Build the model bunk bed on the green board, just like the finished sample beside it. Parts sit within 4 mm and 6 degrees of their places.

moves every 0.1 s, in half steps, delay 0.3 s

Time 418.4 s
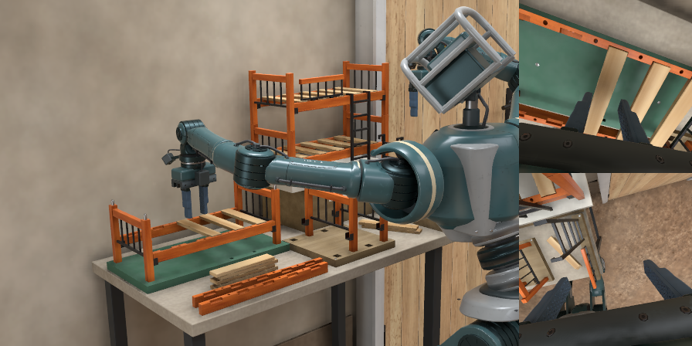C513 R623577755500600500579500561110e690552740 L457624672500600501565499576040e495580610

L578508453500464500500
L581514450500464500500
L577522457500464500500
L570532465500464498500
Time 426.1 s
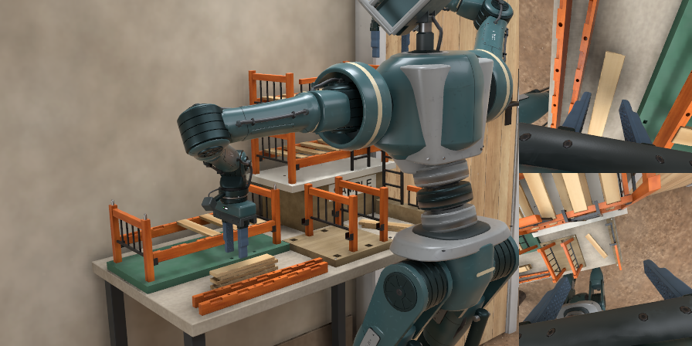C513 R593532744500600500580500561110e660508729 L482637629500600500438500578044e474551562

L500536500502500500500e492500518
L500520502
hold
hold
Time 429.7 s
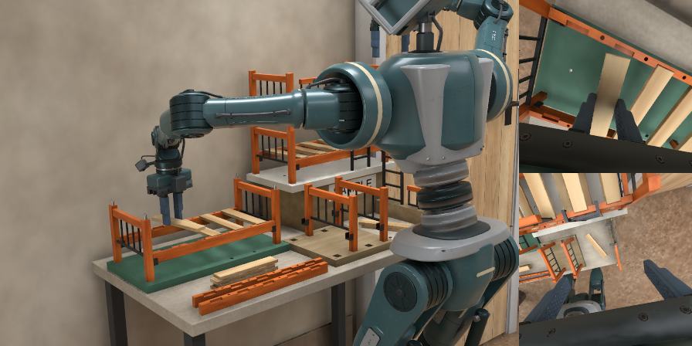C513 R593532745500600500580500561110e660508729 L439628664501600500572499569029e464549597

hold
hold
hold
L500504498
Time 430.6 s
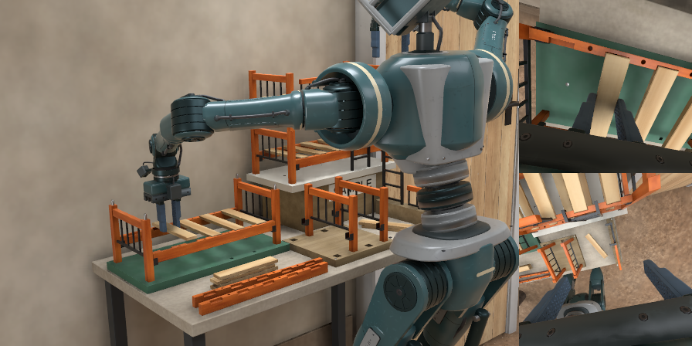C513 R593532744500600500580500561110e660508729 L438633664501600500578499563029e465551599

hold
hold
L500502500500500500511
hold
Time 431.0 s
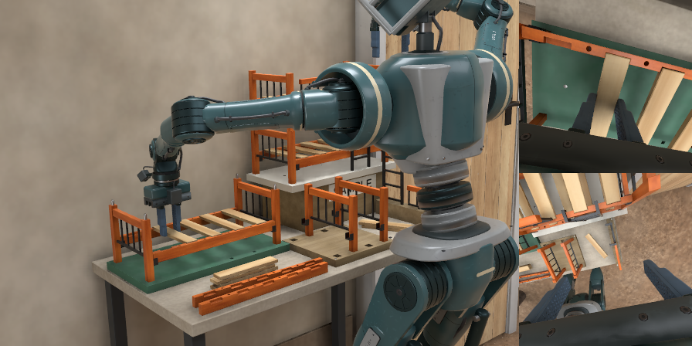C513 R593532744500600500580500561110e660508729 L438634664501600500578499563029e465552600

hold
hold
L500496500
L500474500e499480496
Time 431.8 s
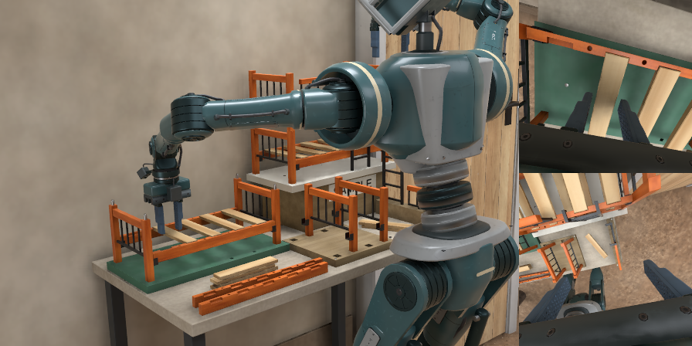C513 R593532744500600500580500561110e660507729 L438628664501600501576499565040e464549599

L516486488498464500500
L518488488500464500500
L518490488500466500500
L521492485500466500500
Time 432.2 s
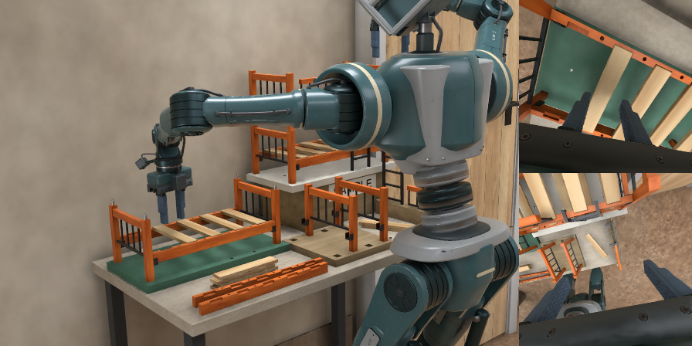C513 R593532745500600500580500561110e660508729 L441624662500600500560500580044e465547595

L529492482500464500500
L539496473500464500500
L550502465500464500500
L553508460500466500500
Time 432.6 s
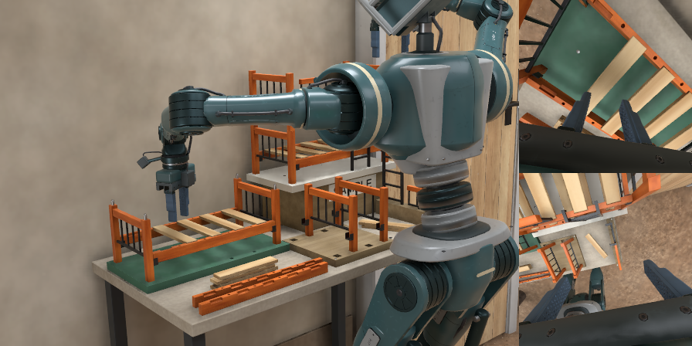C513 R593532745500600500580500561110e660508729 L446622658500600500536500593044e465546589

L554510458500466500500
L550512459500464498500
L545512464500464498500
L544514464500464500500e509502467
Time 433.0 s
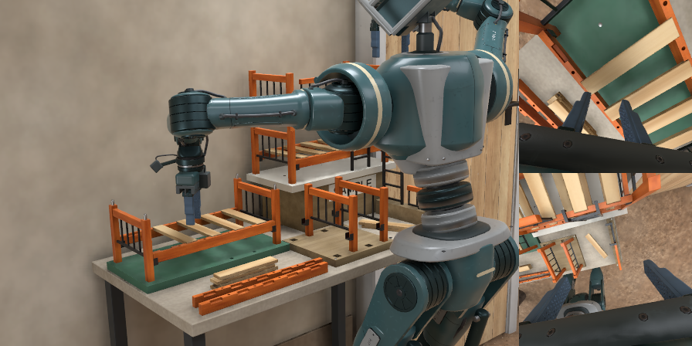C513 R593532744500600500580500561110e660508729 L459624649500600500507500600044e467547579

L544514464500466500500e508502470
L544518464500466500500e511504467
L547522463500464500500e510506471
L551530461500464498500
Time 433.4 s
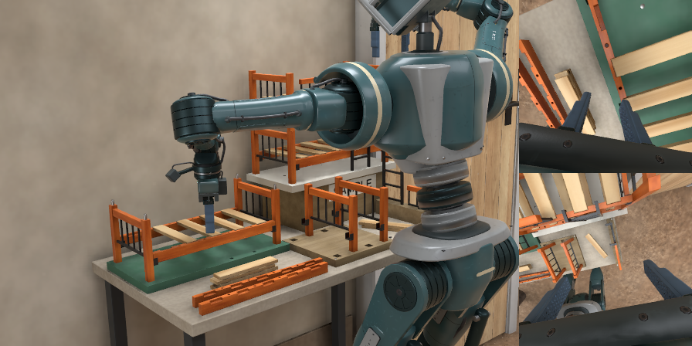C513 R593533744500600500580500561110e660508729 L469627641500600500480500598044e469548571

L551536461500466498500
L542538467500466500500
L530534477500466500500
L516526486500472498500
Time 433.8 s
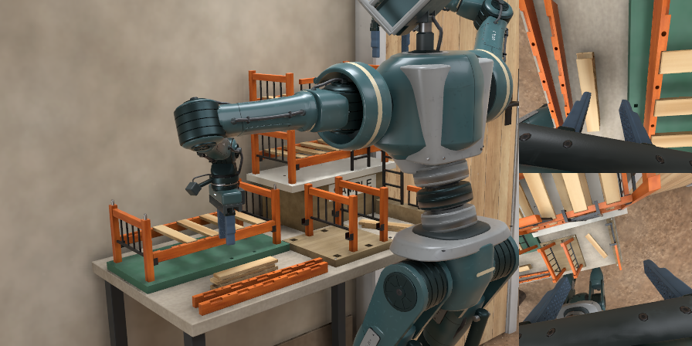C513 R593532744500600500580500561110e660508729 L479633633500600500457500590044e472549565

L505514495500480500500
L502506500500488500500
hold
hold
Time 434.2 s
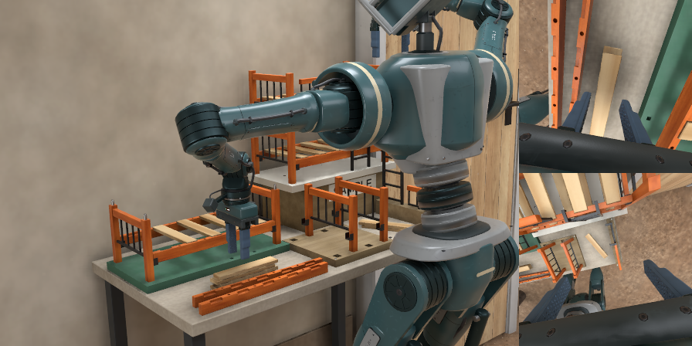C513 R593532744500600500580500561110e660508729 L483639630500600500439500579044e472551564

L500518500500500500500
L500536500
L500542500
L500536500
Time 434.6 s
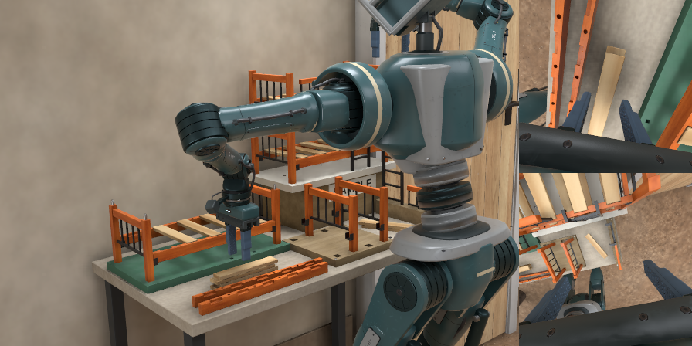C513 R593532744500600500580500561110e660508729 L483642630500600500437500578044e472551565

L500522500
hold
hold
L500498500500500500474
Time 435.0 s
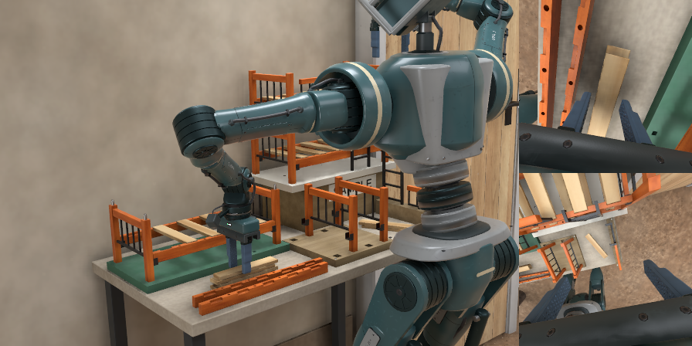C513 R593532744500600500580500561110e660508729 L483648630500600500437500578044e470553569

hold
hold
hold
hold
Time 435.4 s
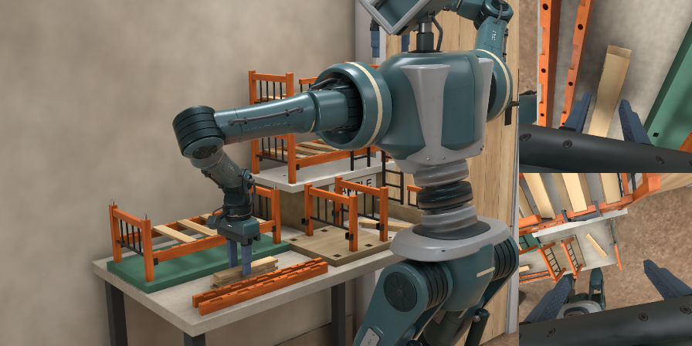C513 R593532744500600500580500561110e660508729 L483648630500600500437500578030e471553569

hold
L498498500
L498482500
L496462501500506500500
L489454504500516500500
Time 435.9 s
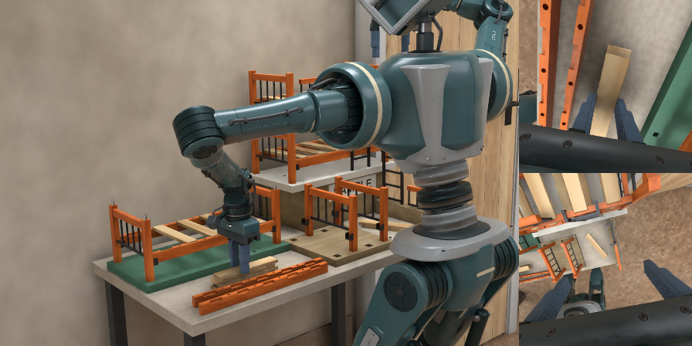C513 R593532744500600500580500561110e660508729 L483648630500600500437500578029e471553568

L475454509500528500500
L466454511500534500500
L456456515500534500500
L451462519500534500500
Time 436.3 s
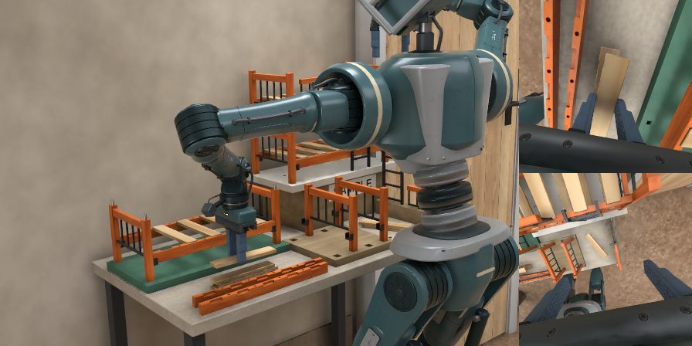C513 R593532744500600500580500561110e660508729 L479637632500600500450500587029e472551565

L449466521500536500500
L446468524500536502500
L442474525498536502500e489488523
L440478525498534500500e485486528
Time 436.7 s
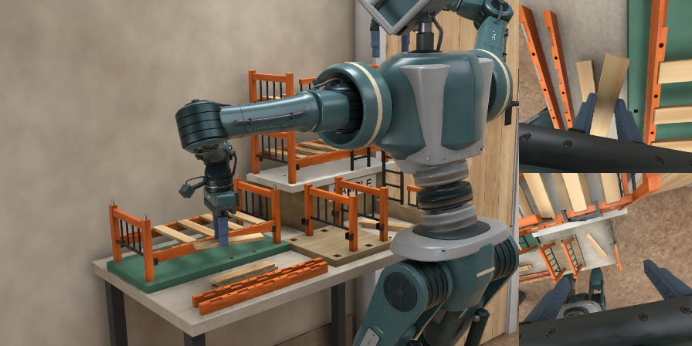C513 R593532744500600500580500561110e660508729 L470630635501600501472500596029e472549565

L442484525500534500500e489492527
L444488524500536500500e491496526
L449490521500536500500e493496526
L453492520500536502500e491494526
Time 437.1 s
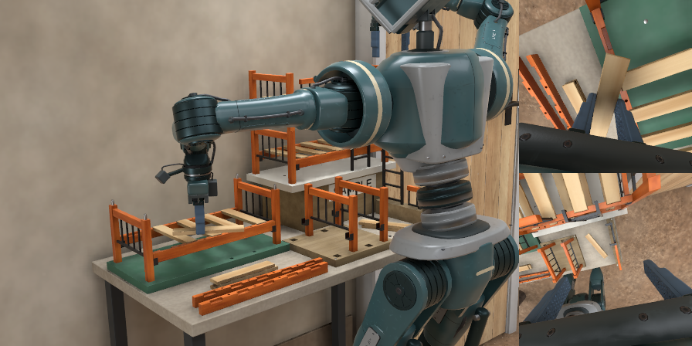C513 R593533745500600500580500561110e660507729 L456624641501600500501500600029e470547571

L455494518500536502500e493496524
L457496517500536500500e493494526
L459498517500534500500
L459500517500534500500
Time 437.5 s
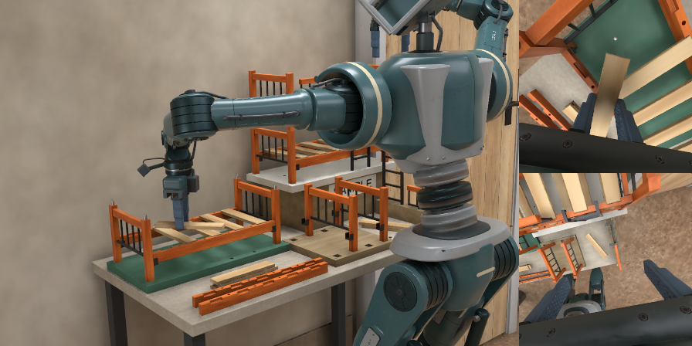C513 R593533744500600500580500561110e660508729 L445623645500600500529500596029e468546577

L456504515500536500500
L454508516500536500500
L455512518500534500500
L453520518502534502500
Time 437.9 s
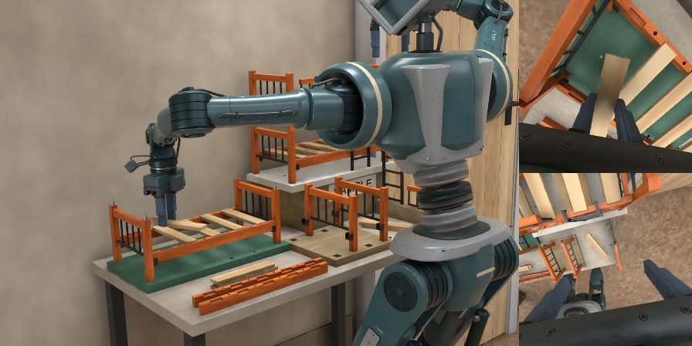C513 R593532744500600500580500561110e660508729 L435623649501600500553500585029e466546583

L454528516502534502500
L468528511500530500500
L481524508500522500500
L491512504
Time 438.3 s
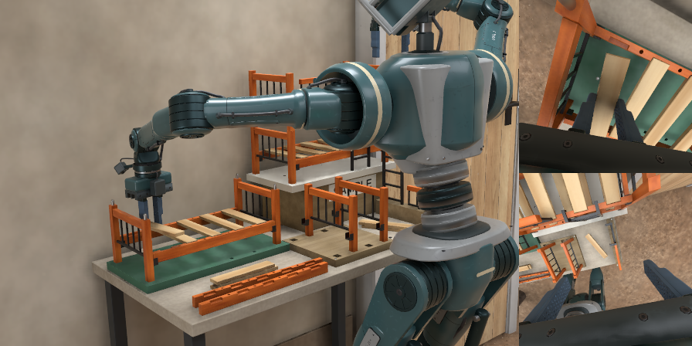C513 R593532744500600500580500561110e660508729 L426627652500600501571499570029e465549592

L498504500500504502500
hold
hold
L500504498
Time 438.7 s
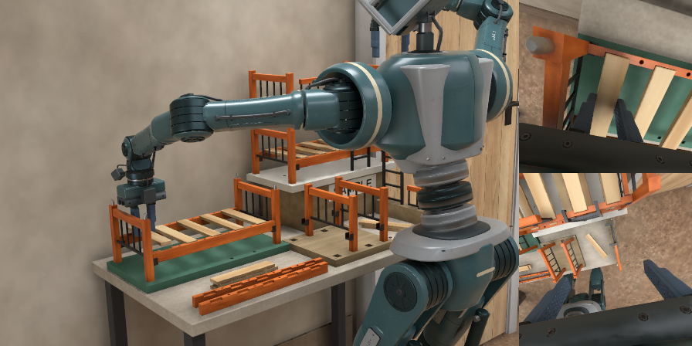C513 R593532744500600500580500561110e660508729 L424630653500600501578500562029e465550595

L498510498
L498514498500498498500
L500514500
L500512500500500500500
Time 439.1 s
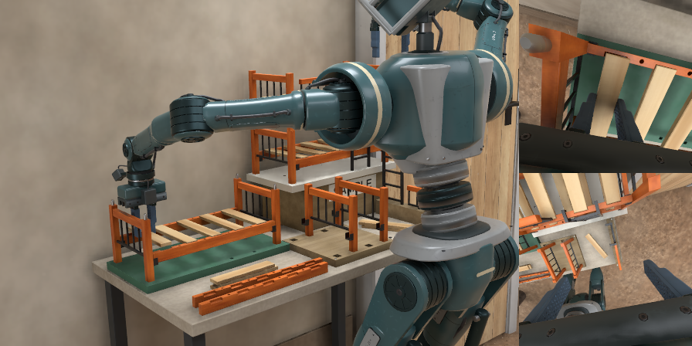C513 R593532744500600500580500561110e660508729 L424632652500600501578500563029e465551595

L502512500
hold
hold
hold
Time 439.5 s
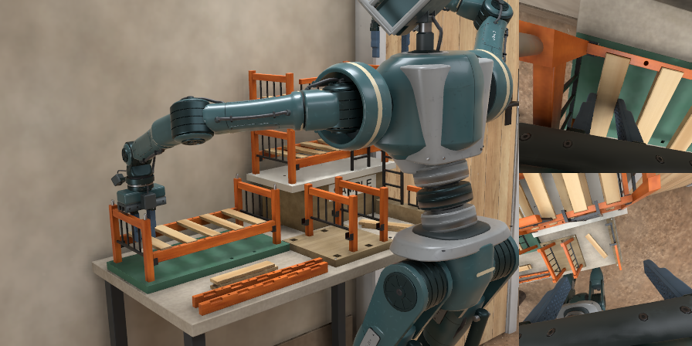C513 R593532744500600500580500561110e660508729 L424634652500600501578500563029e465552596

L500502500500500500511
hold
L500502500
hold
L500486500
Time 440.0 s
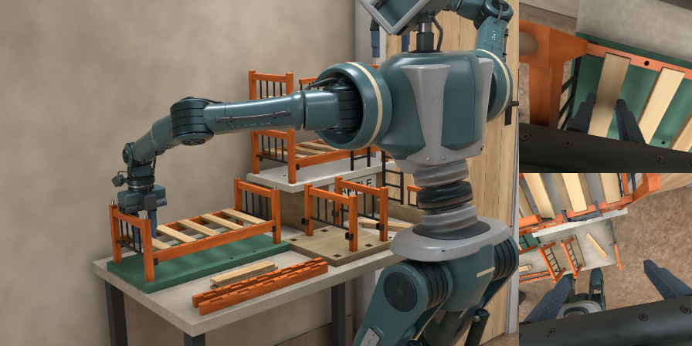C513 R593533744500600500580500561110e660508729 L424634652500600500578500563040e465552596

L502460500
L524448505
L561454516
L588466520
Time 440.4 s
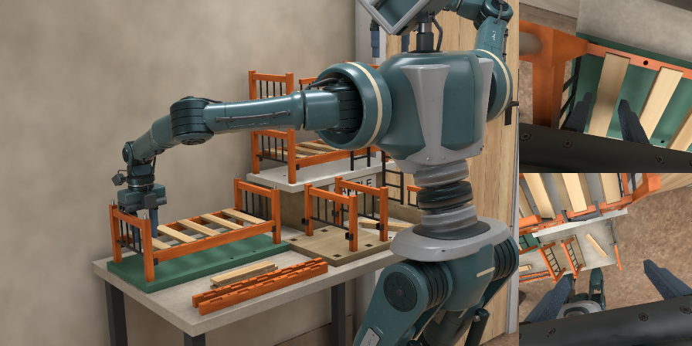C513 R593532745500600500580500561110e660508729 L424629653500600501578500563040e465551595

L597470522e504478479
L599472524500500500500e502478489
L601474523
L601476522
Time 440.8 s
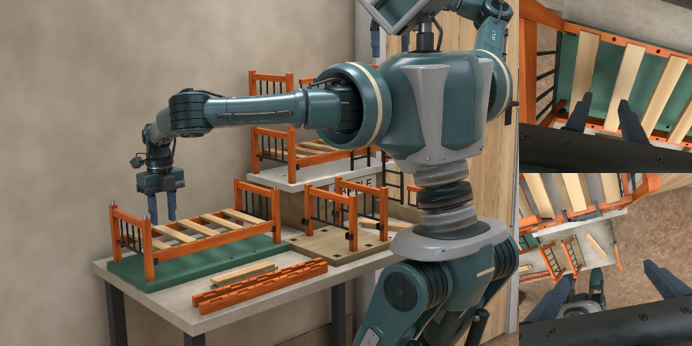C513 R593532744500600500580500561110e660508729 L444621658500600501578500563040e465546589

L601476523
L601478523
L603480523
L603482523e498484539
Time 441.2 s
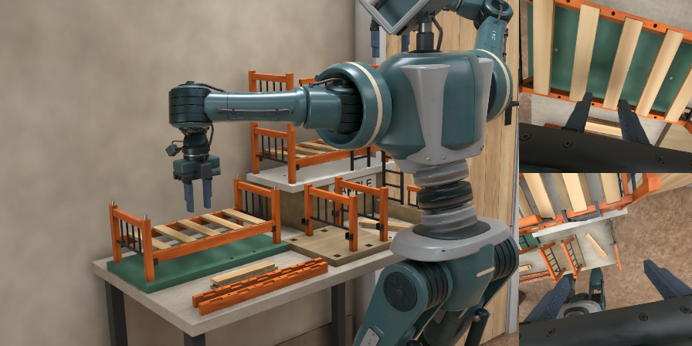C513 R593532744500600500580500561110e660508729 L463617662500600501578500563040e465543590

L601486523e500484549
L603488523e502486557
L602488525
L600484530
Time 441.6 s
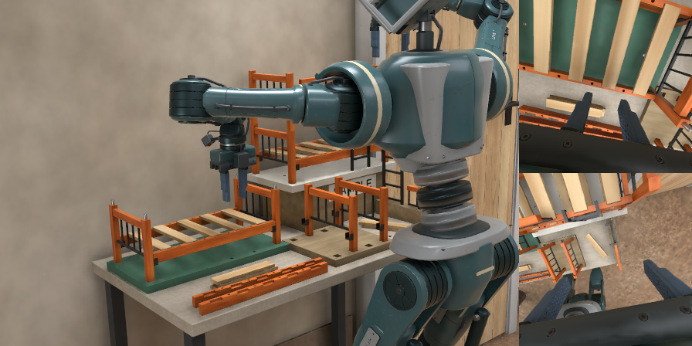C513 R593533744500600500580500561110e660507729 L489613668500600500578500563040e465540598

L602488529
L601490534
L599494534e530488592
L598498536e538490594
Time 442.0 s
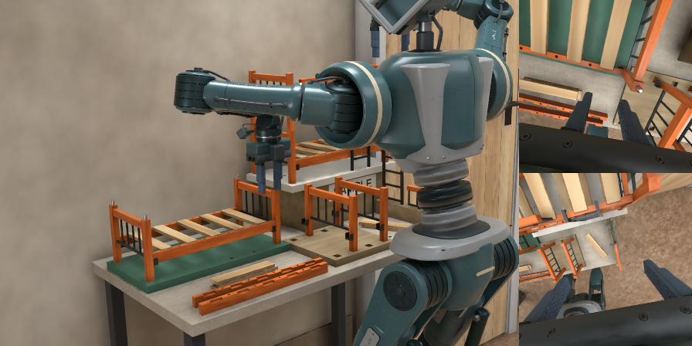C513 R593532744500600500580500561110e660507729 L508610674500600500578500563040e467538615

L597506541e547500596
L584516537
L561526528
L534524515
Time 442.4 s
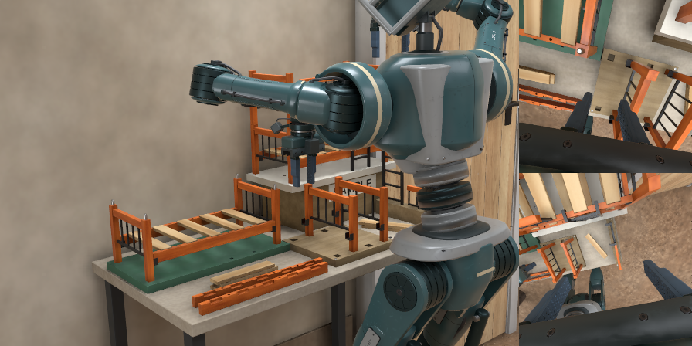C513 R593532744500600500580500561110e660508729 L530609683500600500578500563040e475537636

L513512505
hold
hold
hold
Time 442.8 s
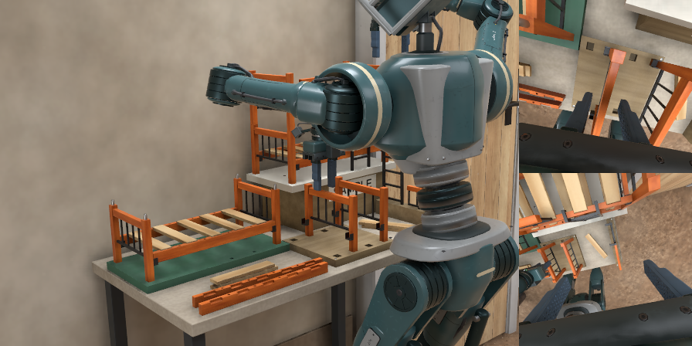C513 R593532744500600500580500561110e660508729 L539614687500600500578500563040e481540645

hold
L498514500500502500500
L498530500
L500536500
L502536500
L500534500
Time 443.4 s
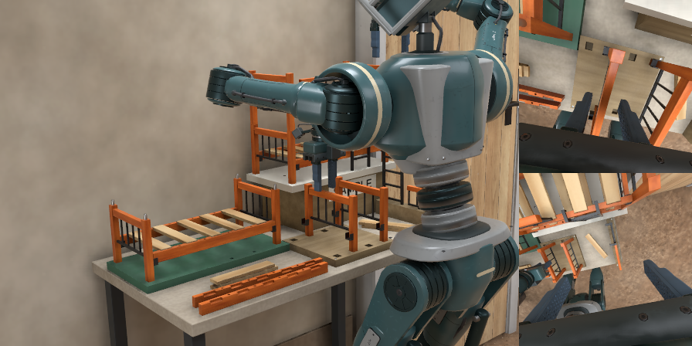C513 R593532744500600500580500561110e660508729 L538617687500600500578500562040e480541645

L500530500500500498500
L500516500
L500504500
hold
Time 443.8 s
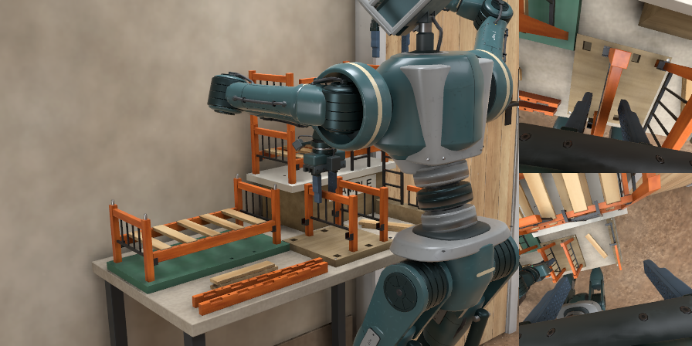C513 R593532744500600500580500561110e660508729 L539624687501600499578500562040e481546646

L500500500500500500460
hold
hold
hold
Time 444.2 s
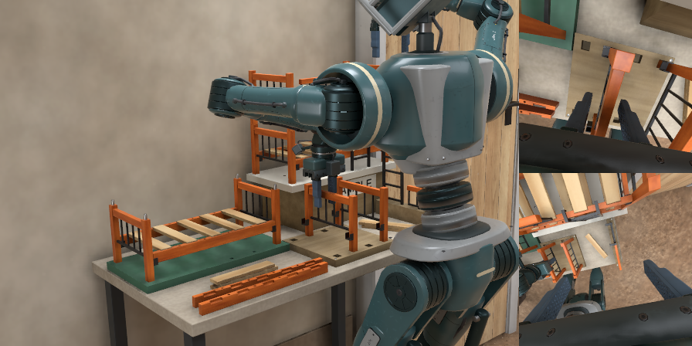C513 R593532744500600500580500561110e660508729 L538625687501600500578500562031e481546646

hold
hold
L500498500
L500484500
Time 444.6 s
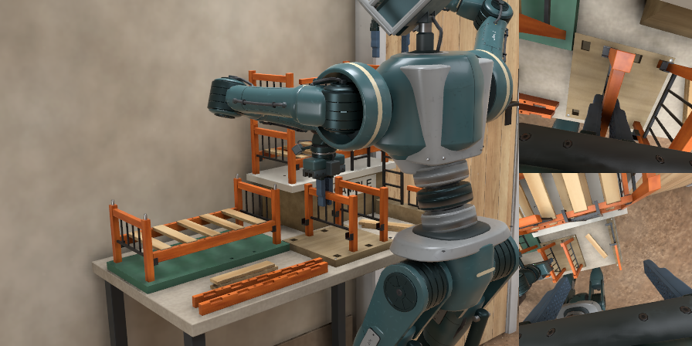C513 R593532744500600500580500561110e660508729 L538625687501600500578500562012e481546646

L500466500
L494456501
L482450504
L459436511
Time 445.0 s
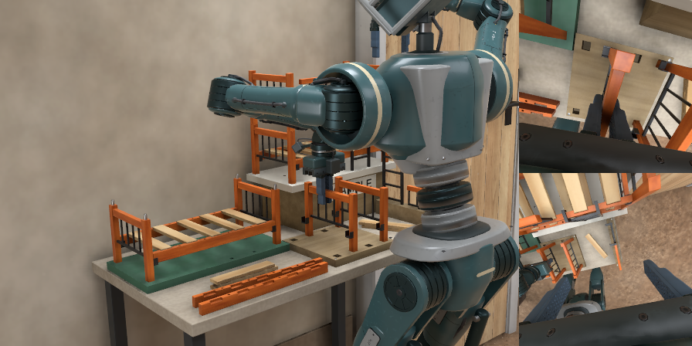C513 R593532744500600500580500561110e660508729 L538620687501600500578500562012e480545645

L440426517e479452459
L431422521500500502500e481456459
L427420524e483466461
L428422526e489470468
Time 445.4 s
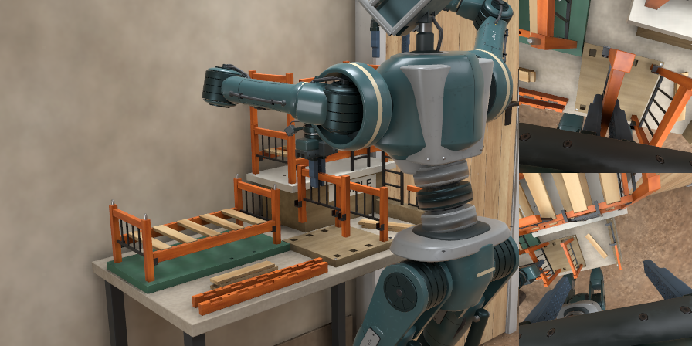C513 R593532744500600500580500561110e660508729 L530608689501600500578499562012e477537639

L429422529
L427424534
L426430536
L418440538
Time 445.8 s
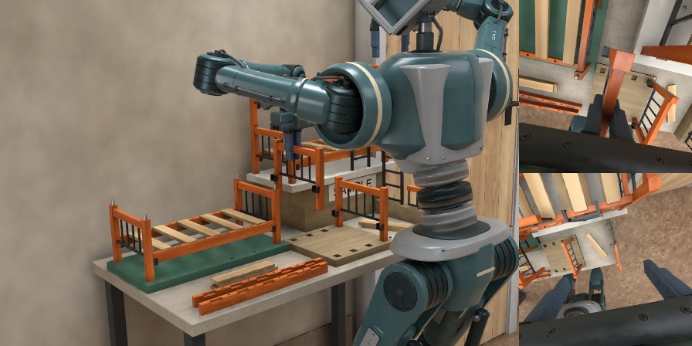C513 R593532744500600500580500561110e660508729 L512588695501600500579499562012e474530631

L416452538
L429480531
L450508523
L472514512
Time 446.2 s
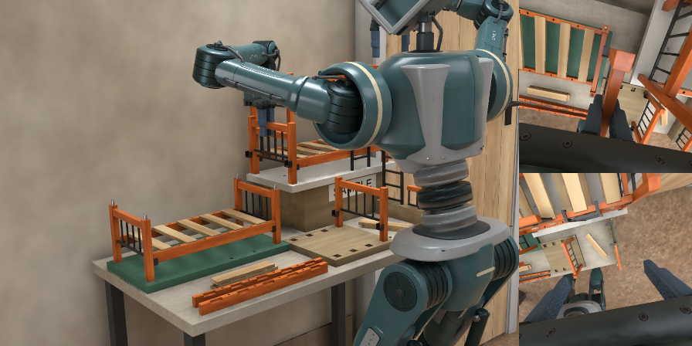C513 R593532744500600500580500561110e660508729 L495576703501600500578499562012e475526631

hold
hold
hold
L500506500500500498500
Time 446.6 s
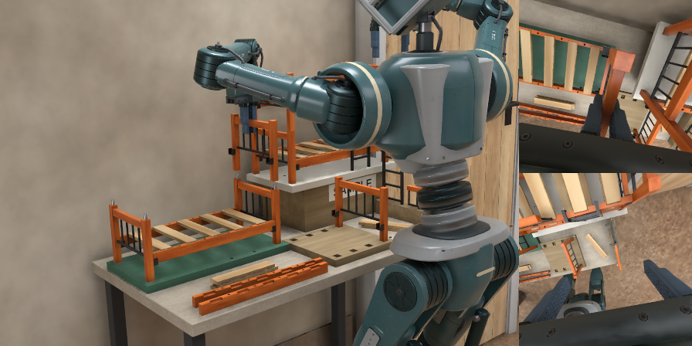C513 R593532745500600500580500561110e660508729 L489578705501600501579499562012e475528632

L500510500
L500512500
L502514500
L502520500
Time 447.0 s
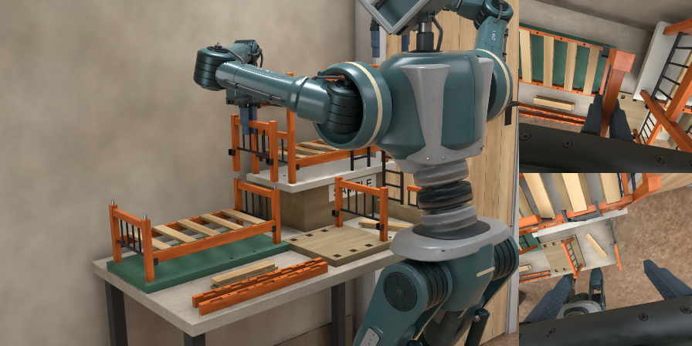C513 R593532745500600500580500561110e660508729 L489579705501600500579499562012e475528632

L500524500
L500516500
L500506500
hold
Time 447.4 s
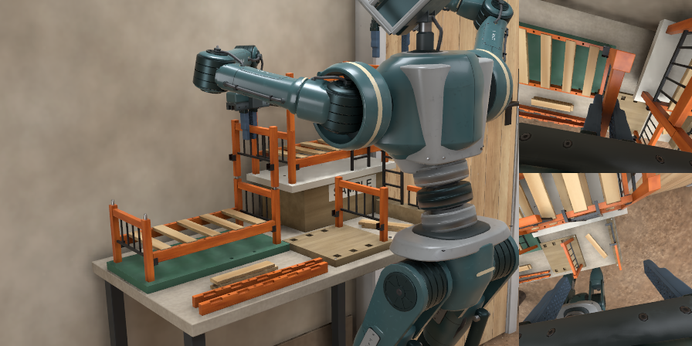C513 R593532744500600500580500561110e660508729 L490584705501600500578499562012e474530632

hold
L500502500500500500523
hold
hold
hold
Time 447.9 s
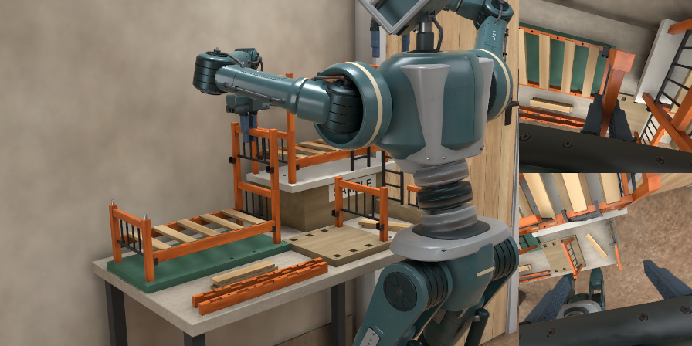C513 R593532744500600500580500561110e660508729 L490584705501600500579499562016e474531632

L500496500
L500474500
L500450500
L502444500500508500500
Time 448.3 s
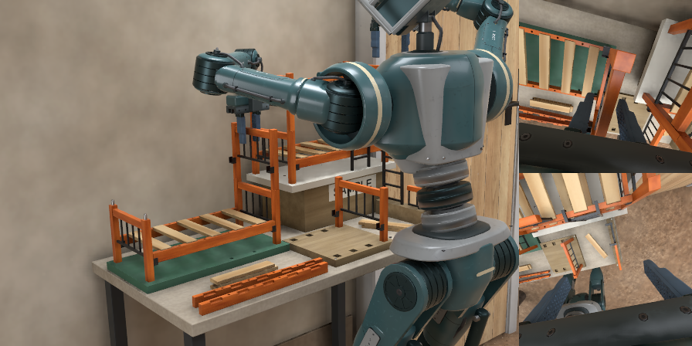C513 R593532744500600500580500561110e660508729 L490584705501600500579499562035e474531632

L502450500498516500500
L504464499498526500500
L505478497500534500500
L509486496500536500500
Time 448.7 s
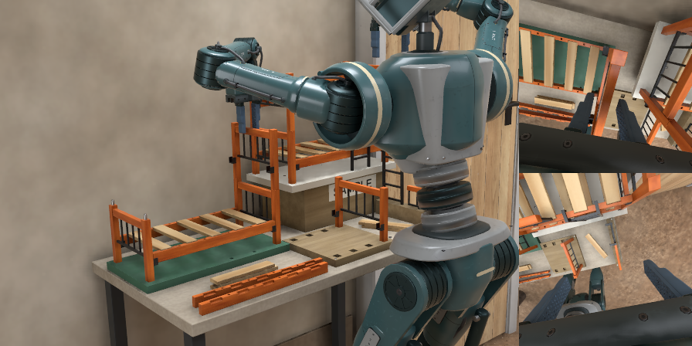C513 R593532744500600500580500561110e660508729 L490574705502600500581499559035e476526632

L511486494500536500500
L511486494500538500500
L513488493500536500506e501490496
L515490493500536500500
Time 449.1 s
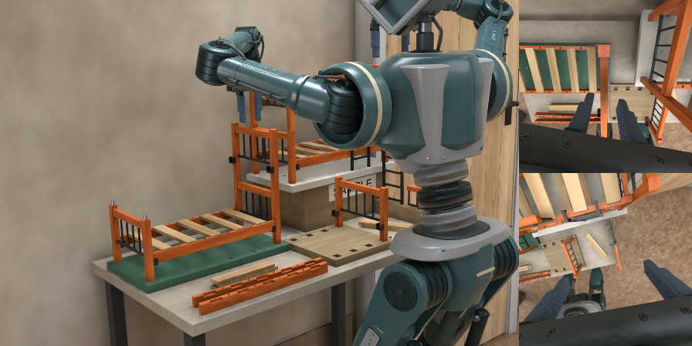C513 R593532744500600500580500561110e660508729 L491569704501600500593499537035e476525632

L515490493500536500500
L515490493500536500500
L517490492500538500500
L519492492500538500500
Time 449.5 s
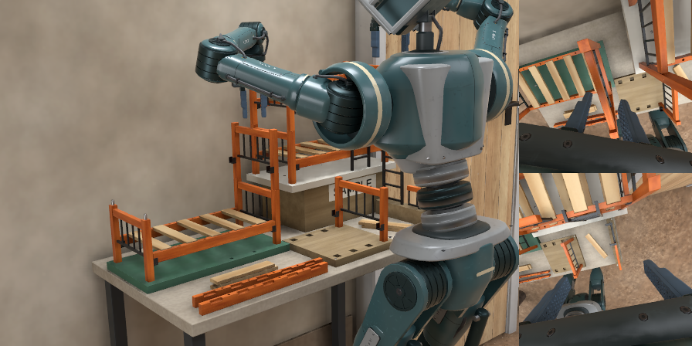C513 R593532744500600500580500561110e660508729 L495566703501600500600499505041e476524632

L519494492500536500500
L519496492500536498500
L520496490500536498500
L522496489500536500500
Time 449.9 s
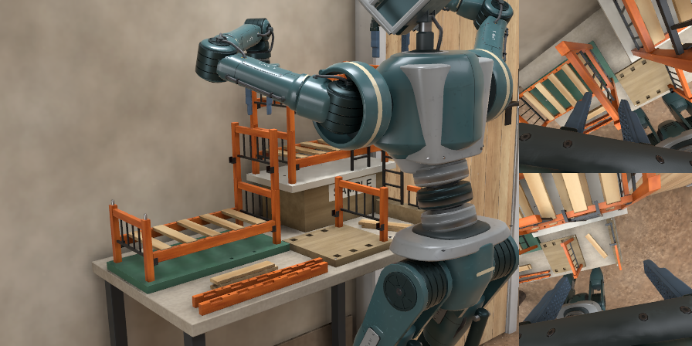C513 R593532744500600500580500561110e660508729 L499564701501600500597499477041e476524632

L525498491500536500500
L527500490500536500500
L528502488500536500500
L530504489500538500500
